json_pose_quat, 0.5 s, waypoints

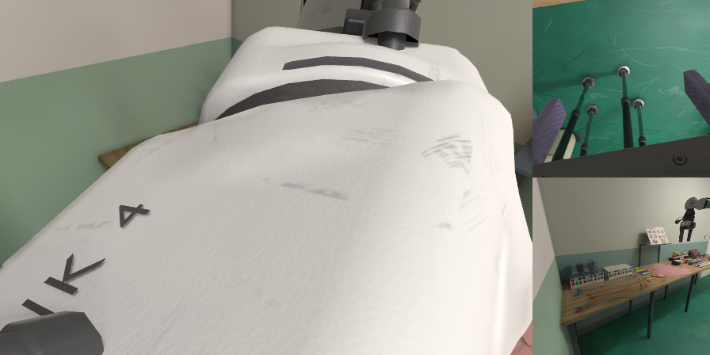R 516 -205 377, 0 0 -100, 0 -100 0, 110. Base. Camera 243 -346 631, 65 49 -58, 64 -77 6
{"arm": {"position": [0.516, -0.205, 0.377], "rotation": [0.000, -1.000, 0.000, 0.000], "gripper": 0.110}, "base": [0.000, 0.000, 0.000]}

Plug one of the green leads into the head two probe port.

{"base": [0.026, 0.091, -0.047]}
